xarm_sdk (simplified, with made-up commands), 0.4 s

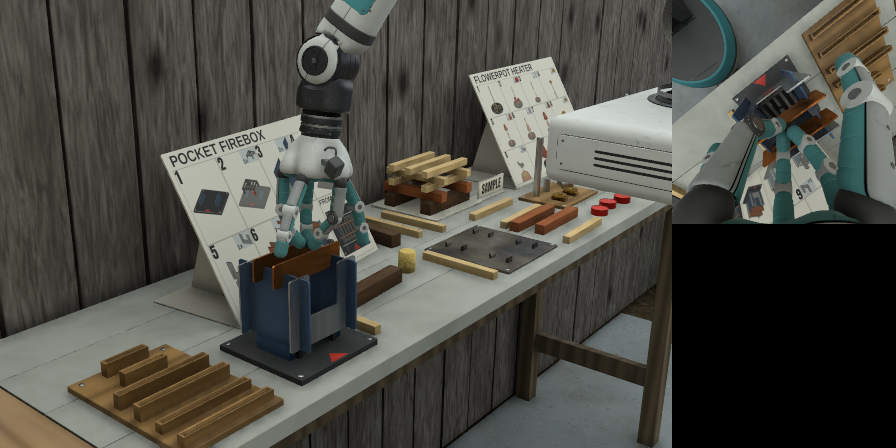R 478 317 180, -2 18 -98, 100 8 0, 5, tips 0 -10 146, 89 -29 145, 8 9 147, -7 8 147, -89 -29 145. Base. Camera -364 1114 596, 67 -67 -32, -71 -70 -1
arm.set_servo_cartesian([477.6, 317.4, 179.7, -179.8, -10.7, 94.4])
arm.set_gripper_position(29)
arm.move_thumb(0.0, -9.8, 146.0)
arm.move_index(88.9, -29.1, 145.1)
arm.move_middle(7.6, 8.6, 147.3)
arm.move_ring(-7.2, 8.2, 147.2)
arm.move_little(-88.8, -29.0, 145.0)
base.move(0.0, 0.0, 0.0)

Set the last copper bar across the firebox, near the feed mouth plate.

arm.set_servo_cartesian([448.2, 297.5, 253.8, -179.8, -10.7, 94.4])
arm.set_gripper_position(181)
arm.move_thumb(0.0, -26.4, 146.4)
arm.move_index(110.5, -36.1, 131.8)
arm.move_middle(15.5, 21.1, 146.5)
arm.move_ring(-15.5, 20.8, 146.5)
arm.move_little(-108.2, -35.2, 132.9)
base.move(0.0, -0.1, 0.0)
